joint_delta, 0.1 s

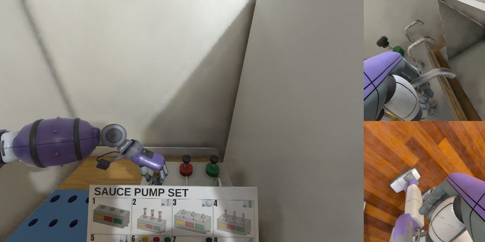R joints -15 23 -26 53 -29 23 -130, -29 -214 472, 75 43 -51, -60 12 -79, 30, tips 15 25 124, 21 69 125, 4 69 126, -12 70 122. L joints 121 65 -105 111 114 -47 -43, 454 170 934, 1 -3 -100, -23 97 -3, 8, tips 14 -35 124, 25 -58 125, 6 -58 125, -10 -43 56. Torso joints 417. Base. Camera 181 18 1328, 88 17 -45, 20 -98 0

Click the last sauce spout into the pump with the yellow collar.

R500500500500500500500501t500500500i500500500r500500500 L493497499498497506499492t502478491i497513495m500512494r500500500 B500500500
